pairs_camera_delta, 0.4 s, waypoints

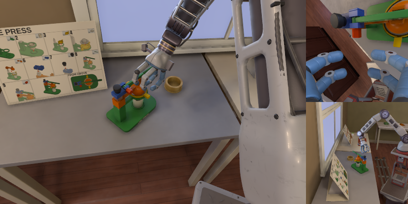R -34 -52 688, -49 81 32, 48 -5 87, 46, tips 18 -31 132, 18 32 133, -18 27 131, -18 -27 131. Base. Camera 1565, 6 -64 -76

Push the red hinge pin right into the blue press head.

position x=+56 y=-24 z=-32 rotation rx=-0.2 ry=+0.0 rz=-0.2 grip=+31 thumb thumb_x=+1 thumb_y=-15 thumb_z=+15 index index_x=+0 index_y=+17 index_z=+14 middle middle_x=+0 middle_y=+17 middle_z=+16 ring ring_x=+0 ring_y=-17 ring_z=+16 | base forward=+0 left=+0 turn_left=+0.0
